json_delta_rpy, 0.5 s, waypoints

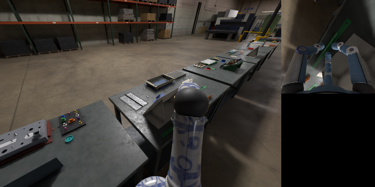R 468 -246 975, 0 0 -100, 89 46 1, 23, tips 0 -20 146, 17 10 147, -17 10 147. Base. Head -13 34. Camera 27 131 1568, 81 -19 -56, -23 -97 0

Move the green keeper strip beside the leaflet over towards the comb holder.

{"arm": {"position": {"x": 56.4, "y": -60.1, "z": -65.3}, "rotation": {"roll": 0.0, "pitch": -0.2, "yaw": -2.2}, "grip": 0.17, "thumb": {"thumb_x": 0.0, "thumb_y": -0.2, "thumb_z": 0.4}, "index": {"index_x": 0.4, "index_y": 0.1, "index_z": 0.1}, "middle": {"middle_x": -0.4, "middle_y": 0.1, "middle_z": 0.1}}}
